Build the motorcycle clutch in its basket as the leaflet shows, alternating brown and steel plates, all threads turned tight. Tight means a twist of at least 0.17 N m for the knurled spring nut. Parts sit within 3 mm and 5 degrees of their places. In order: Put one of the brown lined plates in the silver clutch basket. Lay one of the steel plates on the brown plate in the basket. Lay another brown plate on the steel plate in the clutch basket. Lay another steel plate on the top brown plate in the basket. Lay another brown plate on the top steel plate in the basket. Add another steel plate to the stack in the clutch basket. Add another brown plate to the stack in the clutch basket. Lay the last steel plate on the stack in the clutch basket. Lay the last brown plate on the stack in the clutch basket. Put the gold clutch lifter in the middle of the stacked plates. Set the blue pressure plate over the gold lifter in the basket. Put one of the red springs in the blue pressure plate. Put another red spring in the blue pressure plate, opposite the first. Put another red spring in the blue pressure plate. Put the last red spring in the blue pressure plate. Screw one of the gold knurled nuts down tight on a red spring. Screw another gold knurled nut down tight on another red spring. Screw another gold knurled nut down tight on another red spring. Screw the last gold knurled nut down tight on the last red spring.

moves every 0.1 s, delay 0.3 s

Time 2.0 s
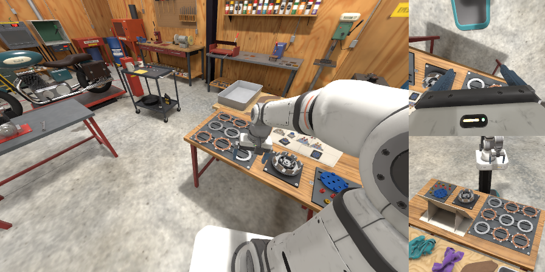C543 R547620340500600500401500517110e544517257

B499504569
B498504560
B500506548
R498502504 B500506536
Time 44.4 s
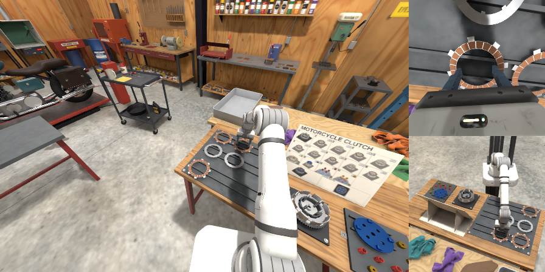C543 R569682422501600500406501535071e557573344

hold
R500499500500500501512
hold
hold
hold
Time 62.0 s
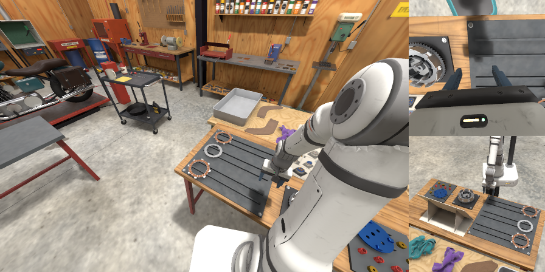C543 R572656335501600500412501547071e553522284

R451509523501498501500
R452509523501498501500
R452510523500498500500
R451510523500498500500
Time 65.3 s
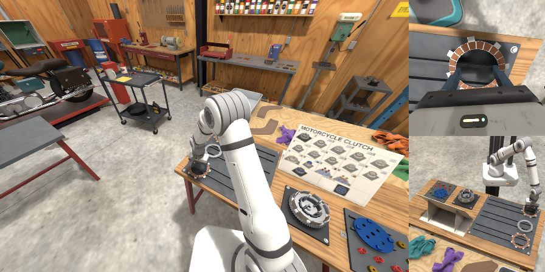C543 R491682372500600500407500537080e514548322

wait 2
R502491499
R507481497
R522477490500501500500
R538479483500502500500
R547483479500503500500
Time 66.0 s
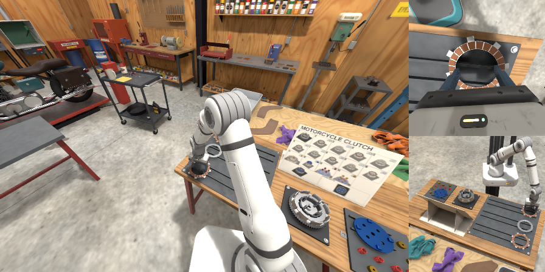C543 R492680372500600500407500537080e516546320

R550486477500503500500
R550487476499503499500
R550487476499503499500
R551487476500503500500
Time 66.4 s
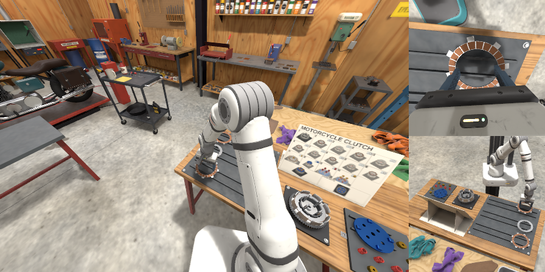C543 R508672365499600500408499540080e526537312

R551487476500503500500
R551487477500503499500
R550488477500503499500
R551488477499503499500
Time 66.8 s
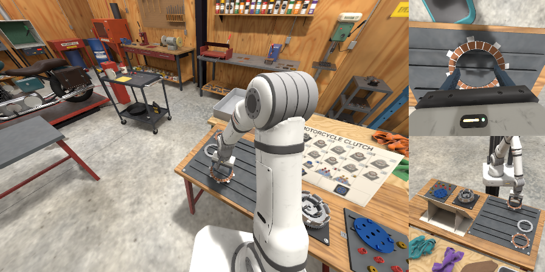C543 R532666354499600500410499544080e538529303

R551487477499503499500
R551487477500503500500
R551487477500504500500
R551487477
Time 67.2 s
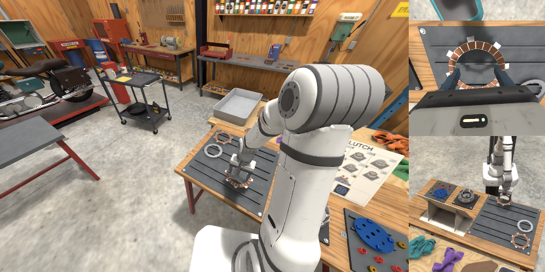C543 R550661345500600500412500547080e547525293

R551488477499503499500
R552490477499503499500
R553492477499503499500
R553495477500503499500
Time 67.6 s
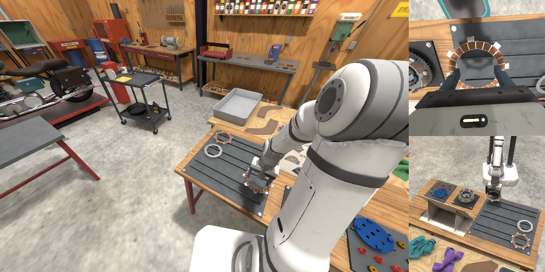C543 R571656335499600500414499551080e554522283

R552497477500503499500
R552499476499503499500
R553501477499503499500
R552502478500503500500
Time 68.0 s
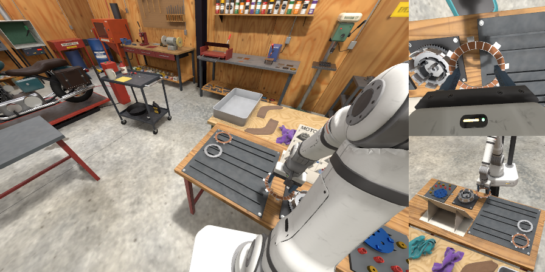C543 R593653325499600501417499555080e561522278

R549502479500503500500
R539502483499503499500
R527501488
R514500495
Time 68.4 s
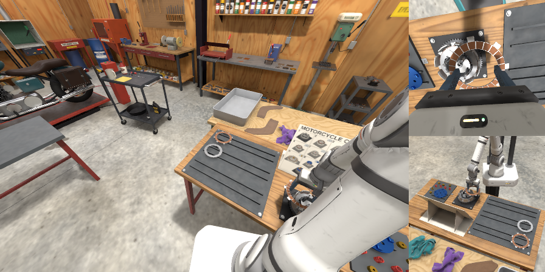C543 R614654316499600501419499559080e571524277

hold
R501500500
hold
R500501500
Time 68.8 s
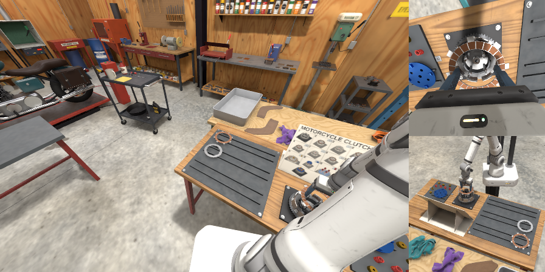C543 R624654312500600500420500561080e574525277

R500507500
R500514500
R500521500
R500523500
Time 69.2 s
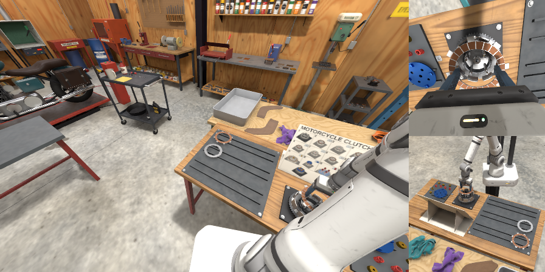C543 R624655312500600500420500561080e575525278

R500521501
R500517501
R500513500
R500510500
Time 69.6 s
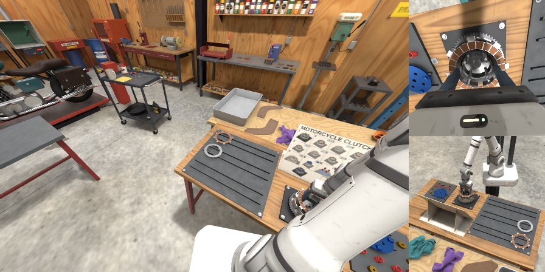C543 R624664312500600500420500561080e581529282

R500506500
hold
hold
R500500500500500500490
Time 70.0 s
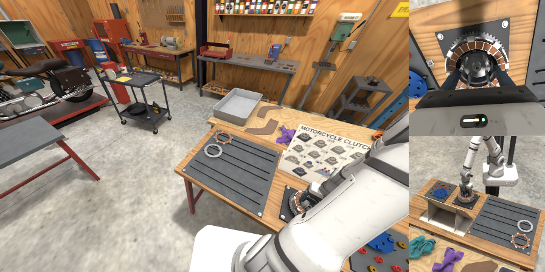C543 R624669312500600499420500561080e584531284

R500500500500500500490
R500500500500500500490
R500500500500500500490
hold
hold
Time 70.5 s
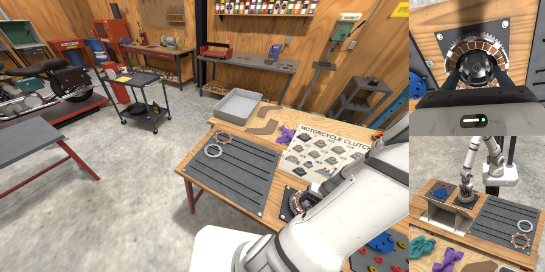C543 R624669312500600500420500561071e584531284

R500500500500500500504
hold
hold
R500490500
R500479500
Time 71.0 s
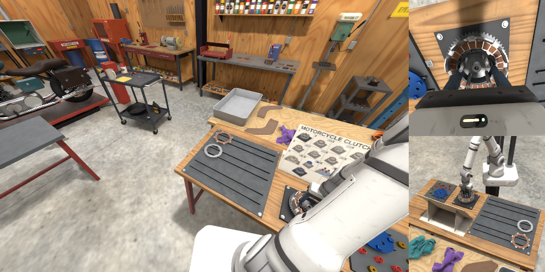C543 R624669312500600500420500561069e584531284

R499465500
R497459502
R487466512500499500500
R475480523500498500488
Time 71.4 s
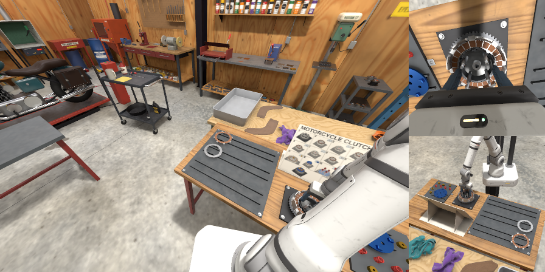C543 R624663312500600500420500561073e579528280

R466493531500498500500
R462499534500498500500
R461503536500497500500
R460505537500497500500
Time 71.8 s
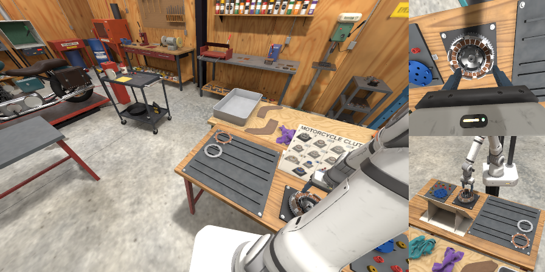C543 R617651318500600500419500559071e568524278

R460507536501497501500
R460507536501497501500
R460508536
R460510537500498500500
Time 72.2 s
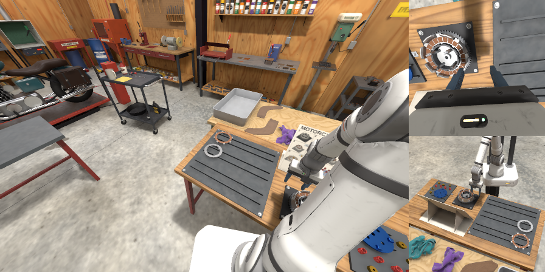C543 R600652333501600499417501556061e563524285

R461511536500497500500
R461510536501497501500
R460510536501497501500
R460510536501497500500
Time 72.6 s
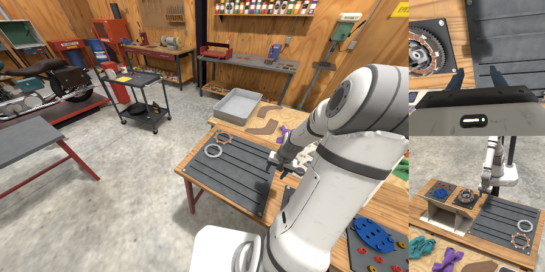C543 R582656350501600499415501552061e559527295

R461510536501497500500
R461509536501497501500
R461509536500497501500
R461510536
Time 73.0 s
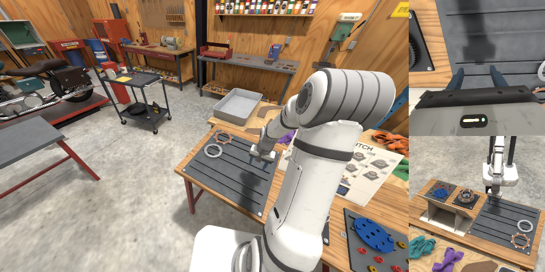C543 R567660363501600500413501549061e553531305

R461510535500498500500
R461510535501497500500
R461509535501497501500
R460509535501497501500
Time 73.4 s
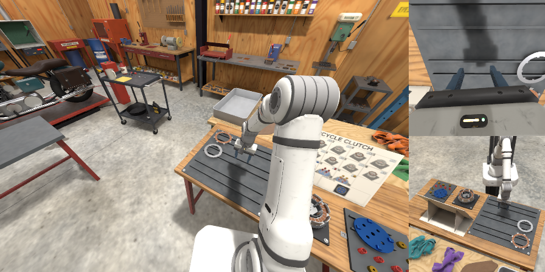C543 R550664378500600499411501546061e546538316

R461509535500497500500
R461510535500497500500
R462510534
R465508531501498500500
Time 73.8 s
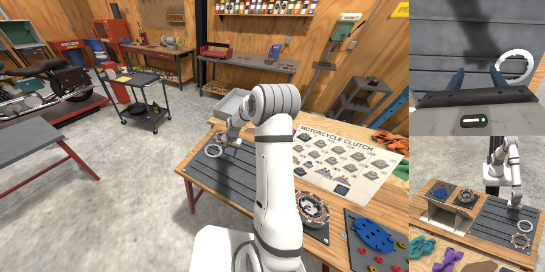C543 R534668393500600500409500542061e537547327

R473506524501498500500
R481504517
R491502509500499501500
hold
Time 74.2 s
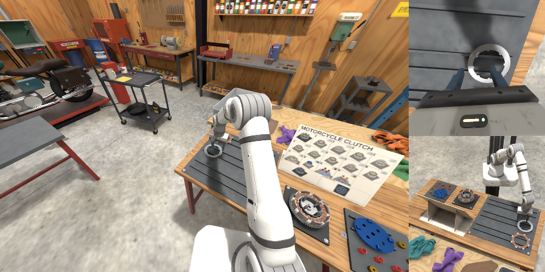C543 R518671406501600500408501539061e530557334

hold
hold
R500506500
R500513499
